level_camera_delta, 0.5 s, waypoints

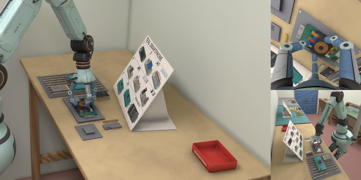R -153 864 1707, 9 98 -18, -40 20 89, 53, tips 0 -28 145, 35 15 146, -35 15 146. Base. Camera 907, 3 42 91, 100 -7 0

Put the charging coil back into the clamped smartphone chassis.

R500511500500500500486t500500500i486497497m514497497 B499500500
